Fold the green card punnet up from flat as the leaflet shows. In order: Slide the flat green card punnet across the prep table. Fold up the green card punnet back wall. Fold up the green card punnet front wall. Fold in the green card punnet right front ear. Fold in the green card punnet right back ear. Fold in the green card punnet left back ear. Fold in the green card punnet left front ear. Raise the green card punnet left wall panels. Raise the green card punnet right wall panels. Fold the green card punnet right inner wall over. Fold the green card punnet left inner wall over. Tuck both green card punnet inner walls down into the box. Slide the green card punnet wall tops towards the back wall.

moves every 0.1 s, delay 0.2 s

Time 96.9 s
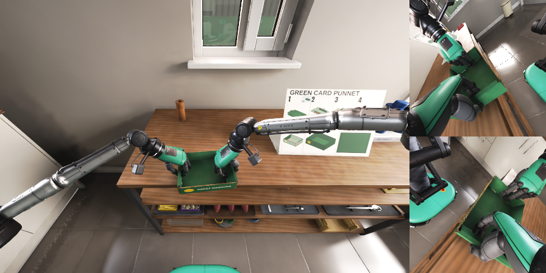C541 R526616331534594504407534489019t515529624i523562624m505563624r490540563l479539557e592525290 L473617330502600501401502488003t515462623i524444624m506444624r490457556l478458551e395569266 E500535

R501499500499500505500t503528487r500500497l500500498
R500498500498500511500t503528487i499489496m500493498l500500498
R501498500498500515500m500492498r500501497l500500498
R502498500498500516500t502528487i498487495m500491497l500501498
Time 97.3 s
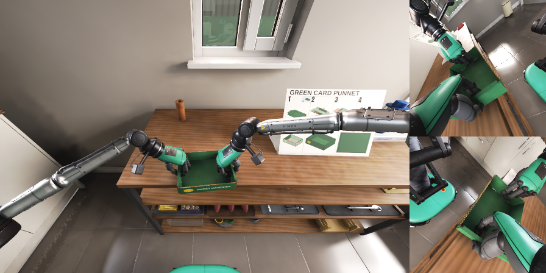C541 R528616331529596503405529489005t516537622i522557623m505557621r490540560l479539554e596527288 L473617330502600501401502488003t515462623i524444624m506444623r490457556l478458551e395569266 E500535

R502498500498500517500t502528487m500490496
R503499501498500517500i498486494r499501498
R503499501498500516500l500501499
R503500501498500514500m500489494r499501499
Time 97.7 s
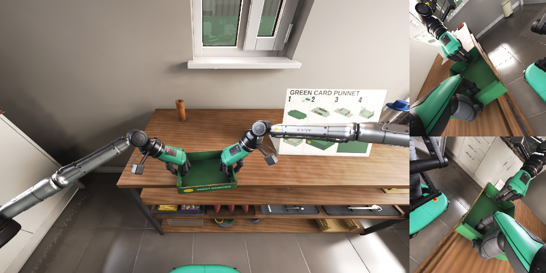C542 R528616331510600501401510489004t516538622i523557624m505557623r491541558l479540552e603533283 L473617330502600501401502488003t515462623i524444624m506444623r490457556l478458551e395569266 E500535

R501500501499500509500
R500500500499500504500
Rt501525488r500501499l500501500
Lt501473487m499513493
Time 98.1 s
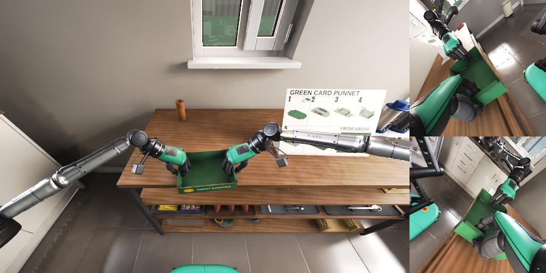C542 R529616331491600500401491489003t516539622i524557624m507557624r490542556l478541551e607539279 L473617330502600501401502488003t515462623i524444624m506444623r490457556l478458551e395569266 E500535

Rt501524489i496486494m499490495 Lm499512494
R499501500500500503500t499517493i497490496m499493496r500501500 L501501500500500496500t500481492i498508497m500508496
R498502500499500506500t499511496i498493497m499496498 L500503501501500491500t499487496i499506498m501505498
R498503500499500507500t498507498i500495498m499498499 L500504502501501488500t498491497i499504498m501503498
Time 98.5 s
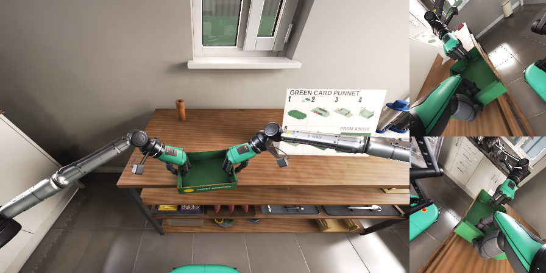C542 R529616331491600499401490489003t516539622i524558624m507557624r490543556l478542551e607539279 L473617330502600501401502488003t515462623i524444624m505444623r490457556l478458551e395569266 E500535

R498504500499500507500t498504499i500497499m500499499 L500505503501501487500t498494498i500502499m500502499
R498508500499500508500t498502500i500498499 L500508503500501488500t499495499i500501500m500501500
R499511500498500508500m500501500 L500512501500500490500t500496499i500500501
R499513500499499506500t499503499i499500500m500502501 L501514501500500494500i500499500m500499500
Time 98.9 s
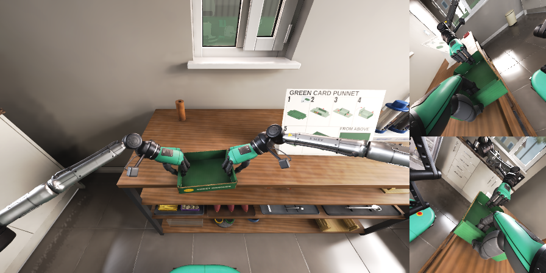C541 R529616331482598499402482489005t515537622i523557624m506557624r490543556l478542551e608542278 L473617331516599503402516489005t514464623i523444624m506443623r490457556l478458551e394571263 E500535

R499514501i500501501 L501516501t502494498m500499500
R499515501t502505499 L501517500
Rt502505499r500499501 Lt502494498r500501501l501501501
R500513500r500499502l501499501 Lt501494499
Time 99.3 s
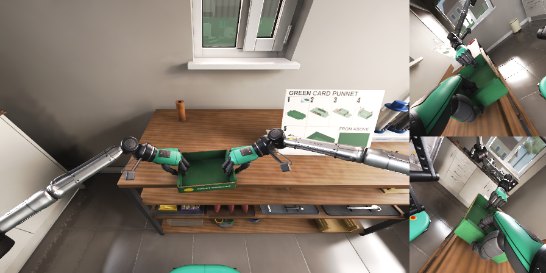C541 R528618332474597499404474488010t514533623i523557624m507559624r490544555l478542551e608546278 L474618332525597505404526490009t514467624i524443624m506443624r490456556l478458551e394574262 E500535

Rt501505499
Ri500501500r500499502 Lt501495499r500502502
R500513500496500499500r500499502 Ll500500501
Rl500500501
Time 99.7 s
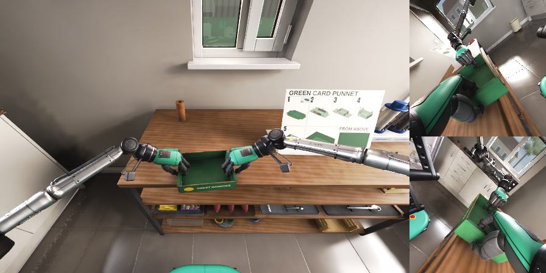C541 R528618332474597500404474488011t515533623i523558625m507559624r490543556l478541552e608546278 L474618332525597506404526490009t514467624i524443624m506443624r490457556l478459552e394574262 E500535

Rr500499502
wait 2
Rr500499502
Lr500501502
hold
R500512500r500500502
R500510500 L501512500l501500501
R500506500 L501508500
R499503500 L501505500
R499501502 L501502502
R498500510 L500501510
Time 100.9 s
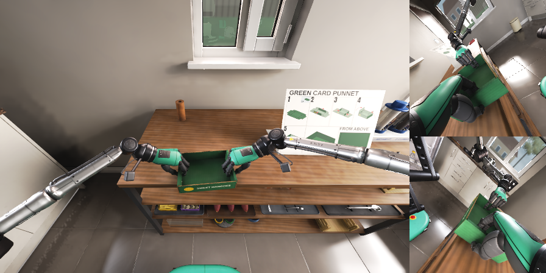C541 R528618332474597499404474489011t514533623i523559625m507559624r490542557l478541553e608545277 L474618332525597505404526490009t514467624i524443624m506443624r490458557l478459553e394573261 E500535

R497500520i500499500 L499501520
R496501525r500500501 L498502525
R496501525 L498502525e514499518
R496501525 L498502525e514498518
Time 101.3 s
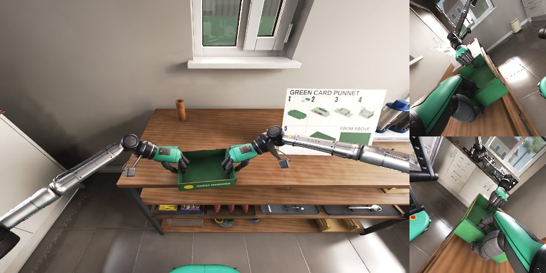C542 R528617336475597497404475489011t515533624i523558625m507559624r490542558l478541553e604546280 L473618336525597503404526489009t515467624i524443624m506443624r490458558l478459553e397574265 E500535

R496501523 L499502523e514499516
R497501515 L500502515
hold
hold
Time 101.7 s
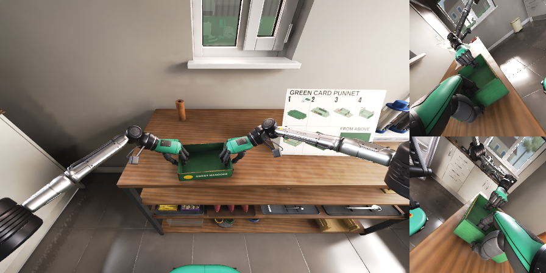C541 R527617345475597497404475489011t515533624i523558625m507559624r490542558l478541553e598547285 L472618345525597503404526489009t515467624i524443624m506443624r490458558l478459553e401573270 E500535

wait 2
Rt500505499l501499501
Rt500503499i500502500m500502500r500499501l501500501 Lt501498500i500497501m501497501r500500502l501501501
Rt500497500i500507501m500506501r500500502l501499504 Lt501503500i500492501m501492501r500501505l501502503
Rt500493501i501511501m500509501r500497504l500499503 Lt500508500i500489501m500489501r500501504l500501502
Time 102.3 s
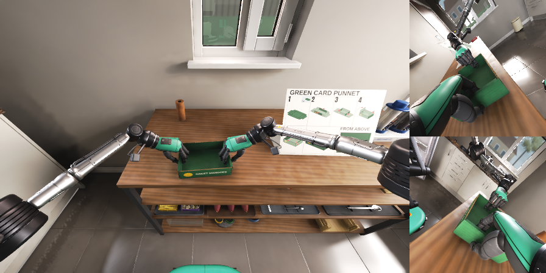C541 R527617346475597497404475489011t515532624i523558625m507559624r490542559l478541553e597548285 L472618347525597503404526489010t515467624i524442624m506443624r490458558l478459553e402573271 E500535

Rt500493501m500508501r500497505 Lt500508500l500500502
Rt500494500r500498504l500500502 Lr500500503l500500502
Rt500497500i500502500 Lr500500504
Rt500499500r500501504l500500502 Lr500500505l500500502
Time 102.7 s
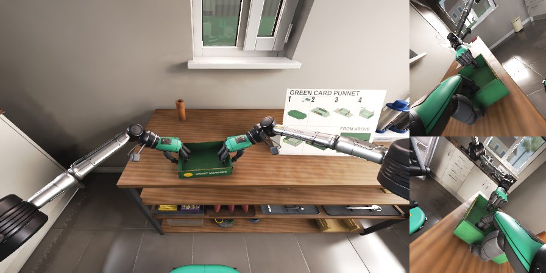C541 R526617346475597497404475489026t515527625i524567626m507567625r490539562l478540556e597548286 L472618347526597503404526489026t515474624i524432625m506432625r490459561l478460556e402573271 E500535

R501502500r500501504 L500502500r500500505l500500502
R501493500499500499500r500501504 L500493500499500501500r500500506
R500481500500500498500r500502504l501500501 L501482500499500503500r500500506
R500473501500500497500 L500473500r500500502
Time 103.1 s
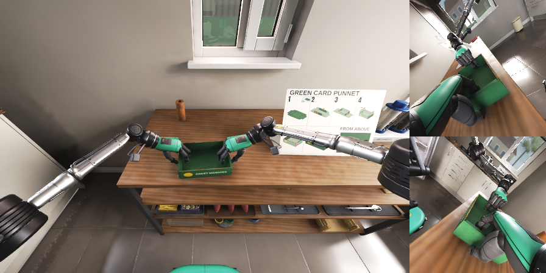C541 R526617346475597497404475489030t515524625i524569626m507569625r490539565l478540559e598547285 L472617347525597503404526489030t515476624i524431625m506431625r490460565l478461559e402573271 E500535

R501471499500501497500t500499500i500502500m500502500r500500499e506479499 L499471498500500503500t500502500i500497500m500497500r500500498
R507470494500504497500t500495500i500505500m500505500 L493471492500496503500t500505500i500495500m500494500r500500498
R515468489500508498500l500499500 L488470485499492502500r500500498
R524467482500512499500 L481468477499487500500
